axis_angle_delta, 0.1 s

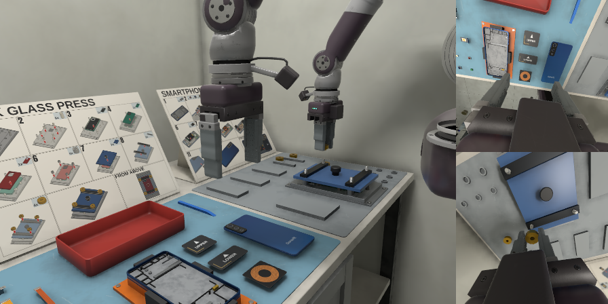R 438 -156 99, 1 0 -100, 16 99 0, 27. L 369 308 175, 1 0 -100, 2 -100 0, 88. Base. Camera 38 686 322, 65 -72 -25, -75 -66 -4

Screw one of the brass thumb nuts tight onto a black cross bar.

right position: -0.1 -0.1 -1.3; gripper: 1.6
left position: 0.0 0.0 0.0; rotation: -0.74 -0.65 0.19 0.1
base: 0.0 0.0 0.0
